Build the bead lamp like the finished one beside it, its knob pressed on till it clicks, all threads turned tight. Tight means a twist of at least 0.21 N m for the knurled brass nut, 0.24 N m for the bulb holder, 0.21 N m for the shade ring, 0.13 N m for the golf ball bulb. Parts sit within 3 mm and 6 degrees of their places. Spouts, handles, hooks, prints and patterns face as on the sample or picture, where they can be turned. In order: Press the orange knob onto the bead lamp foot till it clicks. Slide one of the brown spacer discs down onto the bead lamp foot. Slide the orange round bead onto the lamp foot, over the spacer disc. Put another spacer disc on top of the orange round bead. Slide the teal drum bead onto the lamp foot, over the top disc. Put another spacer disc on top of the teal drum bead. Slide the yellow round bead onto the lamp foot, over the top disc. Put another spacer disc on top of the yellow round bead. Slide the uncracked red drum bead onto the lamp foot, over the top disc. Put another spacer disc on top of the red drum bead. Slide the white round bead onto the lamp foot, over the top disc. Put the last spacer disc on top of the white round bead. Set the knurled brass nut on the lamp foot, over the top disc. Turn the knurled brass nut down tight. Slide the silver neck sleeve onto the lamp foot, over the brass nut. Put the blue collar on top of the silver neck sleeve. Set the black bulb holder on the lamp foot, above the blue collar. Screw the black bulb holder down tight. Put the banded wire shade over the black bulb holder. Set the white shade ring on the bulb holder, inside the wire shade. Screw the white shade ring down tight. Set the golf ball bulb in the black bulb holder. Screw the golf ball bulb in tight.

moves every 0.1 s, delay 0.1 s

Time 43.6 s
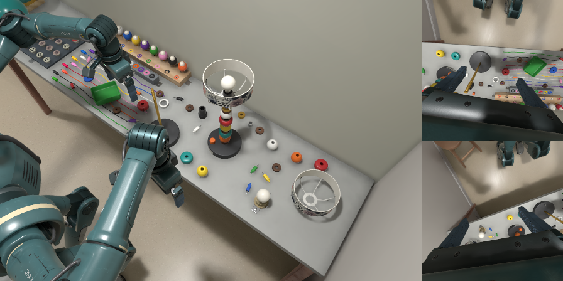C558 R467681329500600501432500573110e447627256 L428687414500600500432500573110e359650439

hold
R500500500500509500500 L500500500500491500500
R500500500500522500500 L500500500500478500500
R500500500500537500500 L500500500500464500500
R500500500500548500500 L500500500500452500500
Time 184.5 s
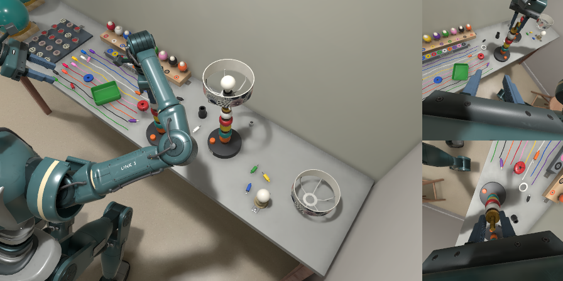C558 R449700417501600501497499600030e476669350 L378676420569571515521500402047e269657429

R501501499500538499500
R501501500500538499500
R502501499500538500500
R502501499500538500500
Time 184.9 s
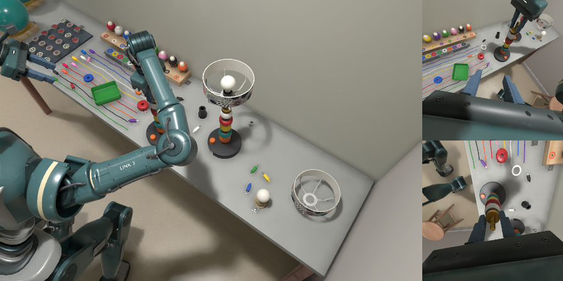C558 R449700417501600501555498583030e476668350 L378676420569571515521500402047e269657429

R501501499500537499500
R501501499499538499500e499496499
R501501499499538499500
R501501499500538500500
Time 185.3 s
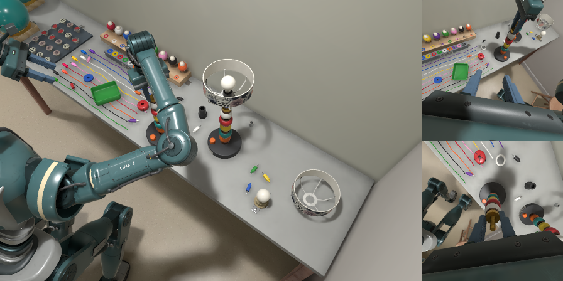C558 R449700417501600501590498543030e476667349 L378676420569571515521500402047e269657429

R501501499500538500500
R501500498499538500500
R501500498499538500500e499495498
R501501498499538500500
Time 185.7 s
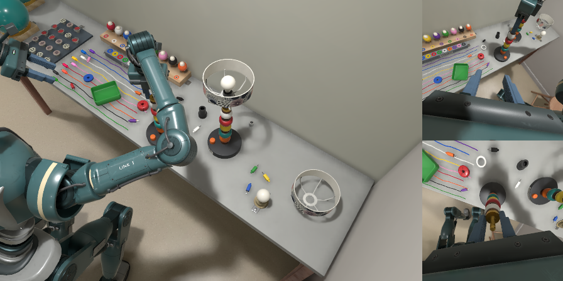C558 R449700417501600501599499490030e476667349 L378676420569571515521500402047e269657429

R501501499500537500500
R501501499499537500500
R501501499499538500500
R501501498500538500500e499496497
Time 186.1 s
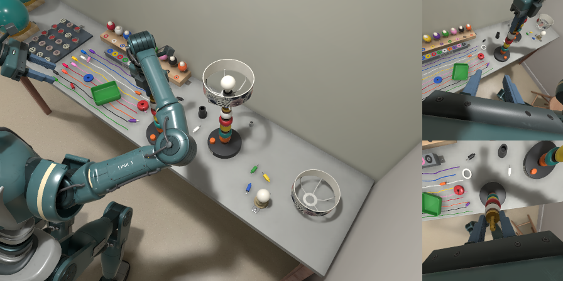C558 R449700417501600501580500440030e475665348 L378676420569571515521500402047e269657429

R501500498500538500500
R500501499500538500500
R500501499499538500500
R500501499499538500500
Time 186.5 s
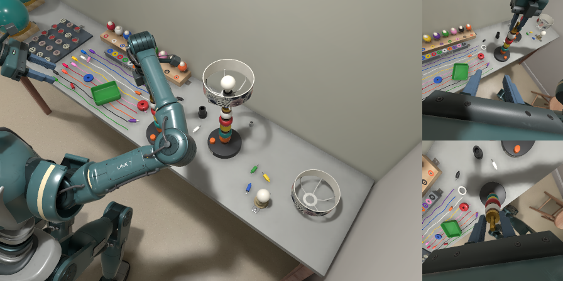C558 R449700417501600501538501407030e475664347 L378676420569571515521500402047e269657429

R500501499500536500500
R500501499500528500500
R500500500500487500500
R500500500500477500508
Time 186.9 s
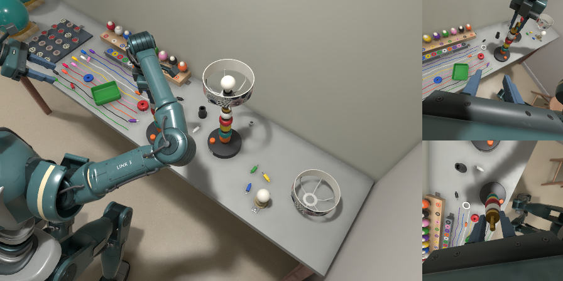C558 R449700417502600501490502400030e475663347 L378676420569571515521500402047e269657429

R500500500
hold
hold
R500500500500500500490
hold
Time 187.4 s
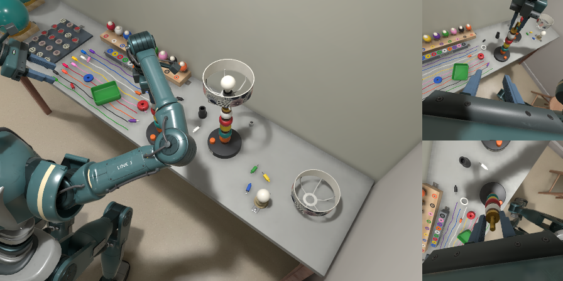C558 R449700417502600501510501401030e475664348 L378676420569571515521500402047e269657429

hold
R500501500
R500508500
R500514500
R500516500500502500500
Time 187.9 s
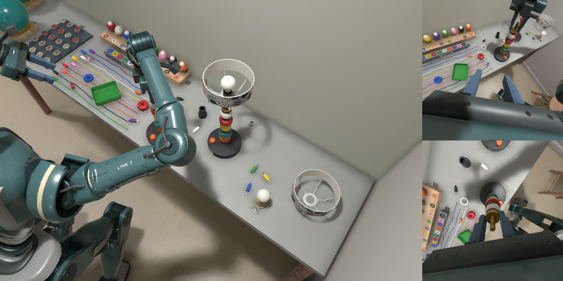C558 R449700417502600501510501400029e475664348 L378676420569571515521500402047e269657429

R500516500500505501500
R500516500499508501500
R500516500499509501500
R500516500499508501500
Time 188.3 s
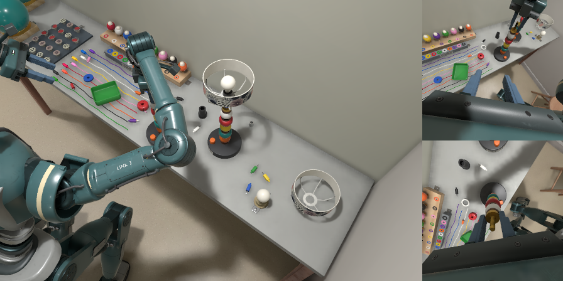C558 R449700417502600502503502400029e475664348 L378676420569570515521500402047e269657429

R500516500499508501500
R500516500499509501500e501502498
R500516500499509501500e501501498
R500516500499509501500
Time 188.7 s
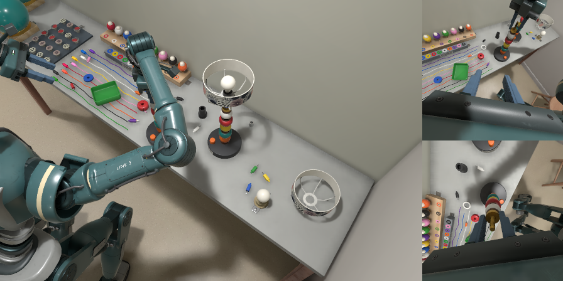C558 R449700417502600502493502400029e475664347 L378676420569570515521500402047e269657429

R500516500499509501500
R500516500499509501500
R500516500499508501500
R500516500499506501500
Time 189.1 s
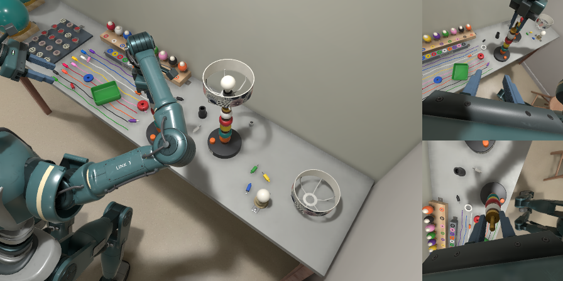C558 R449700417503600502483503401029e475663347 L378676420569570515521501402047e269657429

hold
hold
R500508500
R500502499498502501515
R500500499
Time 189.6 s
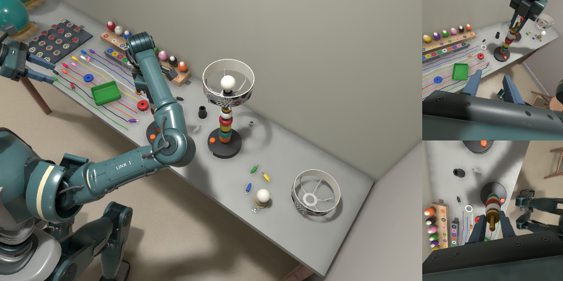C558 R449700417503600503481503402029e475663347 L378676420569571515521500402047e269657429

hold
R499499500500501501500
hold
hold
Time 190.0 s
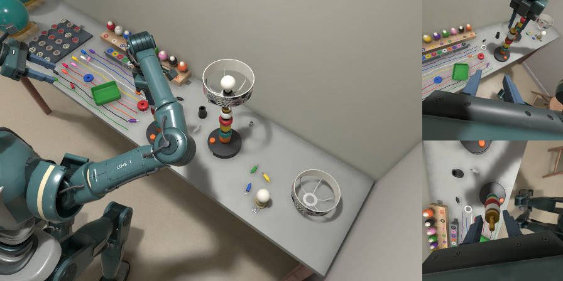C558 R449700417502600501479501402044e475663347 L378676420569571515521500402047e269657429

R500488500
R501475500
R500460501500500499500
R499453502499499498500e485473507
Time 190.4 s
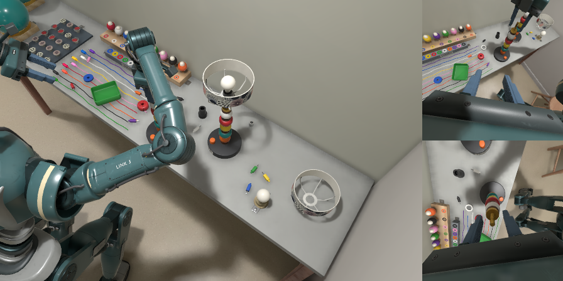C558 R449695417501600501479501402044e474662348 L378676420569571515521500402047e269657429

R496457505499495495500e479465508
R495466508498491491500e476465509
R494478512498489488500e478472513
R493487514499487486500e481480514
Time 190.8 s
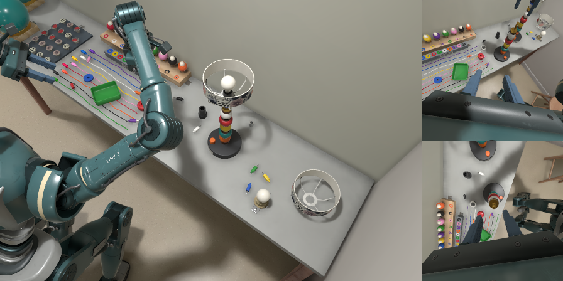C558 R448678419509600499485501401044e466649351 L378676420569571515521500402047e269657429

R493491515500487486500e480480511
R493491515500487486500e480481509
R493490516501487486500e482484509
R493491516501486486500
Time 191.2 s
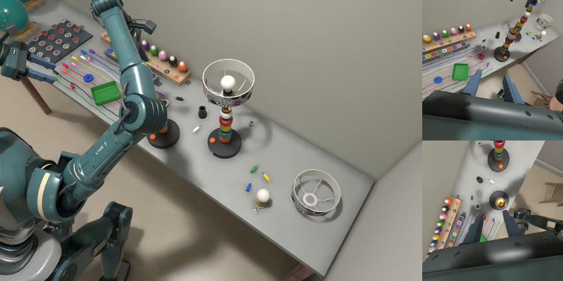C558 R445672425528596502504501400044e458640356 L378676420569571515521500402047e269657429

R492491516502486486500
R492490516503487486500
R491489517504487486500
R491489517504487486500
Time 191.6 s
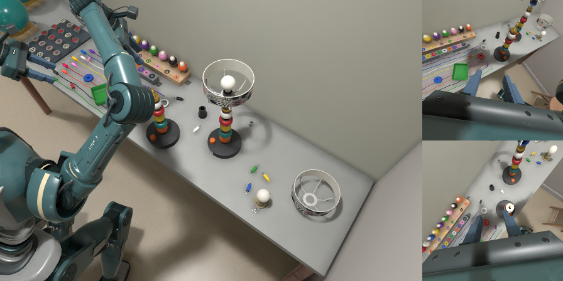C558 R442668432546588511524500403044e452636360 L378676420569571515521500402047e269657429

R491489517505486486500
R491490517505487487500
R492491516505488489500
R493492514505490491500
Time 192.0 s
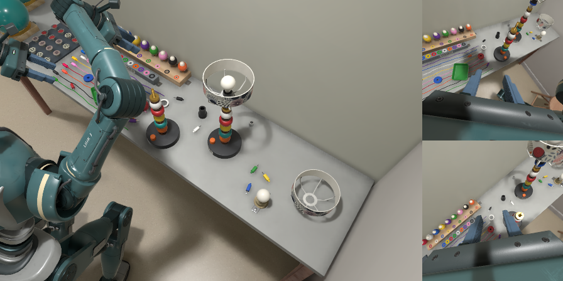C558 R438664439559576527543500410044e447633361 L378676420569571515521500402047e269657429

R496495508503494495500
hold
hold
hold
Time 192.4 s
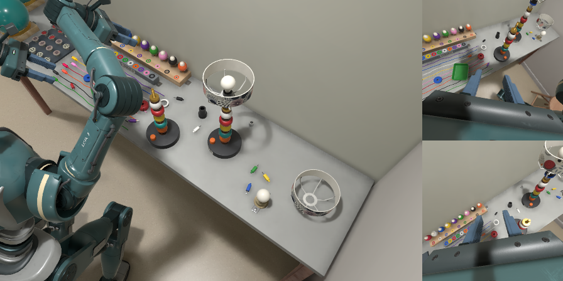C558 R436662443562570536551499414044e446632362 L378676420569571515521500402047e269657429

R500500500
hold
R500495500e499494498 L500495500e500496500
R500488500e499486498 L500487500e500488500
R500479500e500480499 L500479500e500480500
R500474500e500477500 L500474500e500476499
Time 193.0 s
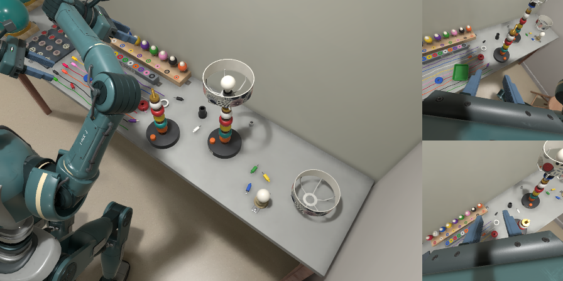C558 R436658443562570536551499414044e446630361 L378672420569571515521500402047e269655429

R500473500e499477499 L500473500e501476499
R500476500e500478499 L500477500e501478500
R500478500e501479499 L500479500e500479500
R500481500e501479500 L500481500e500479500
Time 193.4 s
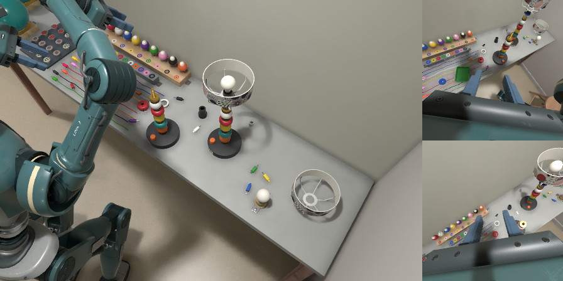C558 R436647443562570536551499414044e445620361 L378662420569571515521500402047e270645429

R500487500e502481500 L500486500e499482501
hold
hold
hold
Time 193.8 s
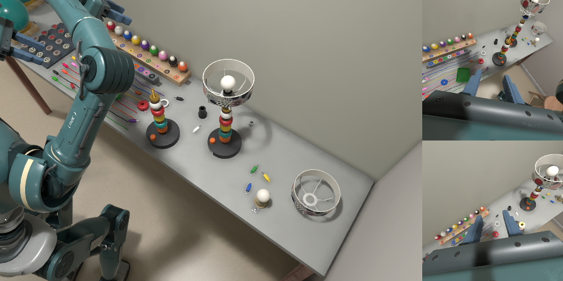C558 R436643443562570536551499414044e446613361 L378657420569571515521500402047e269638429

L500499500
hold
R500499500 B501500499
B504500492
B509500481
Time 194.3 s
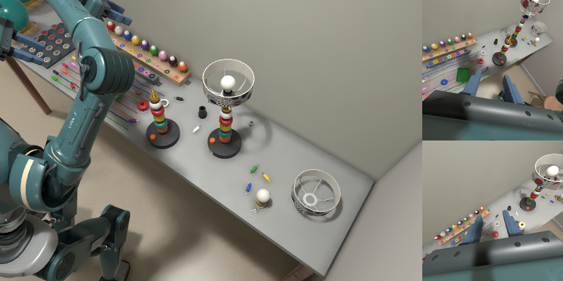C558 R436643443562570536551499414044e446613361 L378657420569571515521500402047e269638429

B514499469
B520499458
B525499447
B529498437
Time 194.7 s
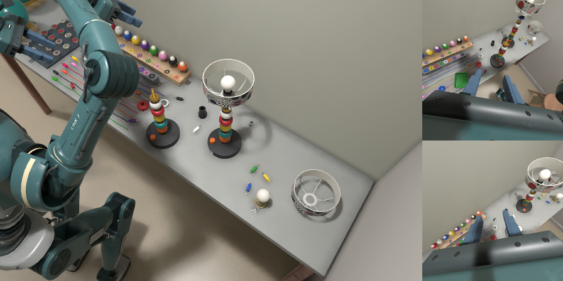C558 R446643440564570531544499410044e449613358 L387657422570571509513500401047e279638440

B532497431
B535497426
B537497422
B537497420
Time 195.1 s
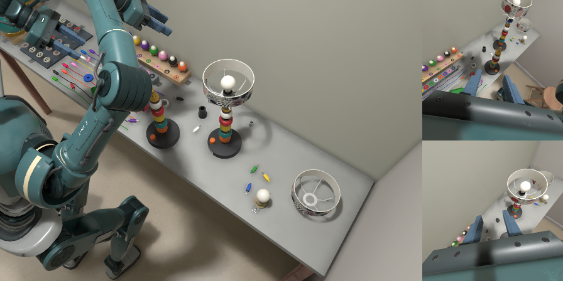C558 R469643431569570518525499403044e457613350 L408657425571571495493500400047e306638463

B537497419
B536497422
B535497425
B532497431
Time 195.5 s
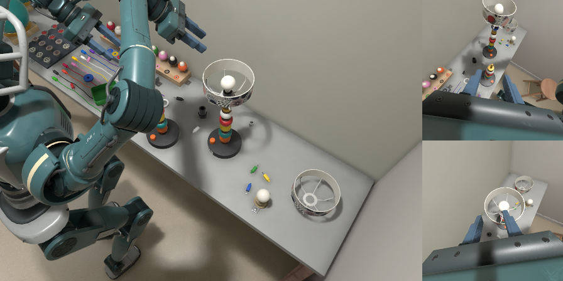C558 R494643414571570501502499400044e463613338 L433657422568571479470500405047e342638484

B528498438
B524499447
B520499457
B515499469
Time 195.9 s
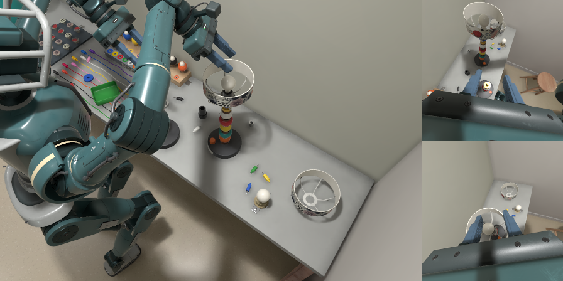C558 R510643396570570488484499401044e465613328 L452657416563571467453500412047e374638493

B509500481
R499499500500500499500
R498499500
hold
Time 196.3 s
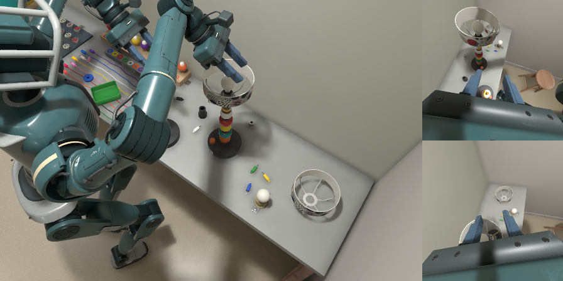C558 R515643390570570484478500403044e466613324 L458657413560571463447500415047e385638495

hold
hold
hold
R501501500500499500495 L499501501500501500515
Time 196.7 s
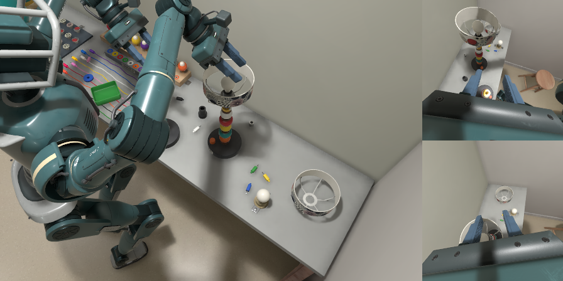C558 R515643390570569484478500403044e466613324 L457657413560571463448500415047e385638495

R510506499500494501500 L493507505500506500500
R520513497501489502500 L485513510500512500500
R529519496501485503500 L480518515500517500500
R533521496501482503500 L478520516500519500500
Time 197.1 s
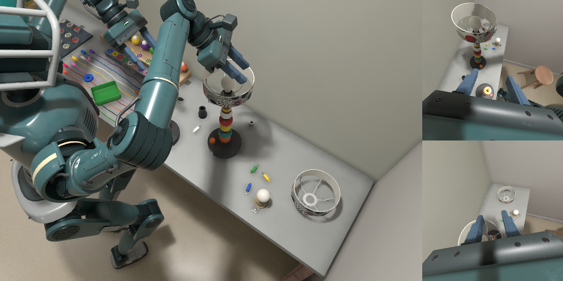C558 R518645390570571490486500401039e468616321 L454660416557571458441500420062e382643498

R534522496500480503500 L477521517500519500500
R534523495500480503500 L476522517500520500500
R532524496500481503500 L476521517500520500500
R531525498500481503500 L476521518500520500500
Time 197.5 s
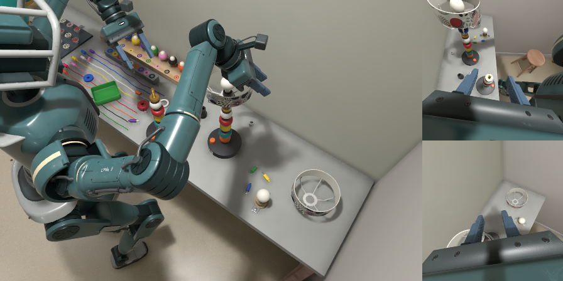C558 R532654388567574508513500401039e474626311 L445668423544570444421501439062e373657505

R529527499499480502500 L476521518501519501500
R527529500499480501500 L476521518501519501500
R524531502500480500500e508520492 L476521518500520500500
R522532504501480500500 L476521518500520500500
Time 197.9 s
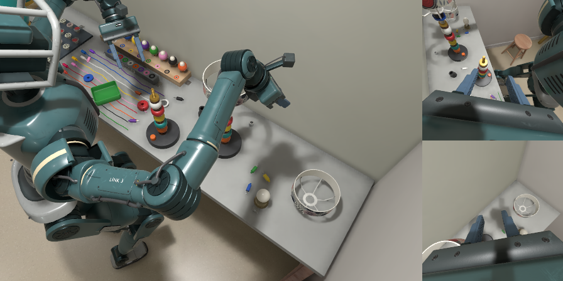C558 R544665388559577525540499408039e479636306 L435677430526571434407500463062e364667508

R519534506501480499500 L476521519500520500500
R518536508501480498500 L476521519500520500500
R514538510502480497500 L475522519500520500500e486507500
R511539513502480497500 L475522520501520500500
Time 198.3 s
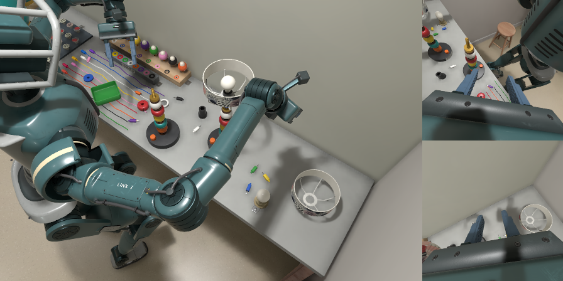C558 R553680390550576542564500424039e483645304 L425686438507570429400501491062e357673508

R508541514503481498500 L475521520501519500500
R504541517503481498500 L476521520500519500500
R500541518503480498500 L476521520500520500500
R496540521503480498500 L476521521501520500500
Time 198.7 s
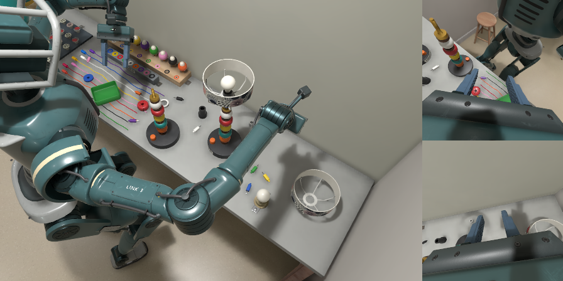C558 R556697396538573557583500444039e487656306 L414695446488570430402501519062e352676508

R492539522502480498500 L476521521501520500500
R487538524502480498500 L475522521500520501500
R483537526501480499500 L476521521500519501500
R479536527500480500500 L476521521500519500500
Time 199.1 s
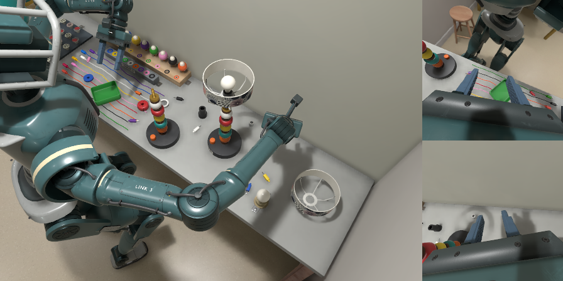C558 R553713405522570568595500470039e490667312 L404704455468571437411501546062e349679508

R474535530500480500500 L476521522501520500500
R471534531500480500500 L476521522501520500500
R470535530499481500500e503518528 L477521522501519500500e492496499
R473534526499483500500 L477521522500519500500e494488500
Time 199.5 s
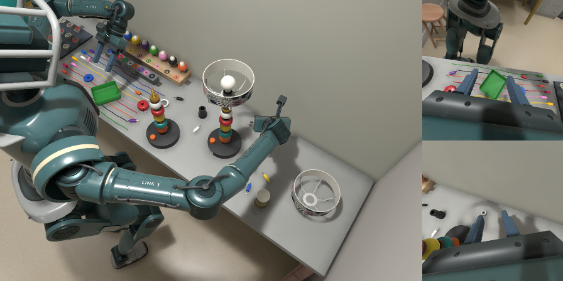C558 R542728417501570571600500498039e492677322 L394713464452571449428500569062e347681507

R481530517500489500500 L477520523500520500500e493482501
R491524508500495500500 L477521523500520500500e495485500
R498513502 L477521522500520500500e494488500
L477521522500520500500e493491500
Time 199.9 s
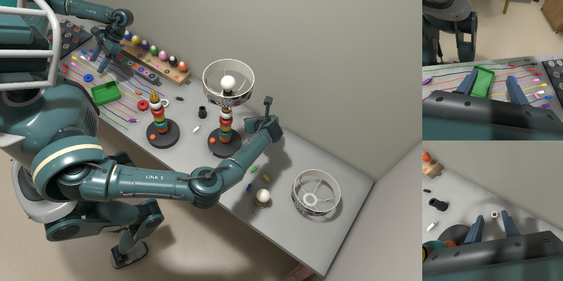C558 R534741425489570570599500515039e492684330 L384722474439571464449500586062e344675507

L478521523501520499500e492495499
L479521523501519500500e491498499
L479523523500519500500
L480525522500518500500
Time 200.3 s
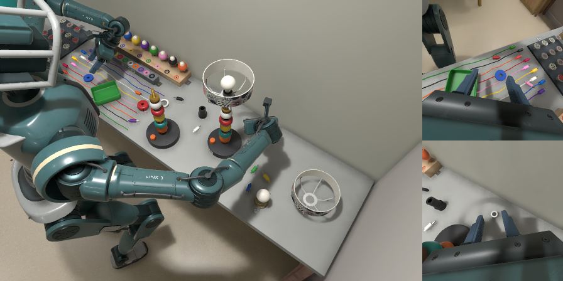C558 R534742425489570570599500515039e492685330 L375731483432571483476500597062e341673507

L486525515500513500500
L494521507
L499513502500502500500
hold
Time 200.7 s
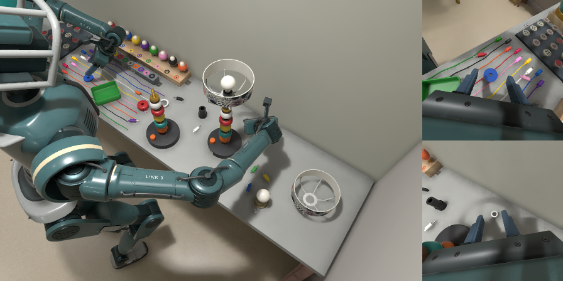C558 R534742425489571570599500515039e492685330 L369741490429571496494500600062e338675506

hold
hold
hold
R500508506
R499516512
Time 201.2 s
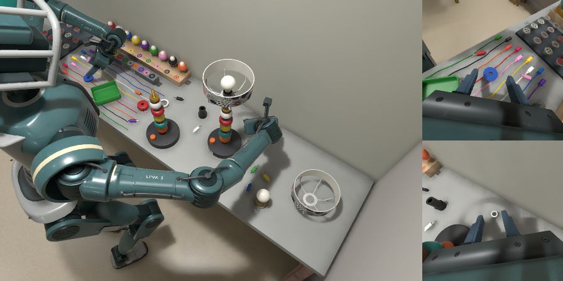C558 R534742425489571570599500515039e492685330 L369742490429571496495500600062e339675506

R499521514
R499520512
R499519508
R499515505
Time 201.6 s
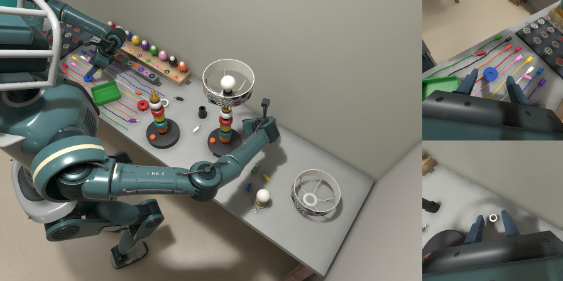C558 R533749430489571570599501515039e491689337 L369742490429571496495500600062e339675506

R500508502
R500503501
hold
R500500500500500500472
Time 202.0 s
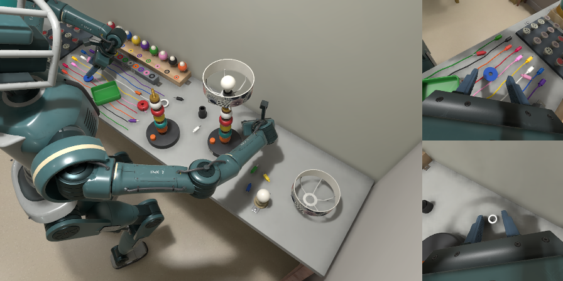C558 R533754431489570570599500515039e490692340 L369742490429571496495500600062e339675506

hold
hold
hold
hold
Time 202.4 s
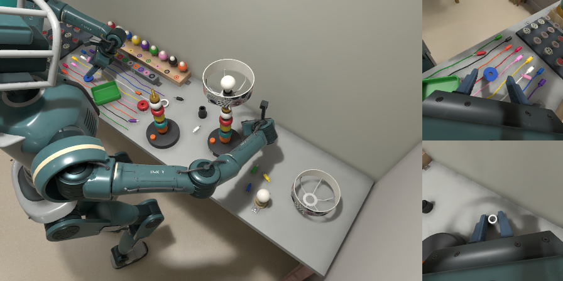C558 R533754431489570570599500515020e490692340 L369742490429571496495500600062e339675506

hold
hold
hold
R500500500500500500504
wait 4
R500489500
R501478498
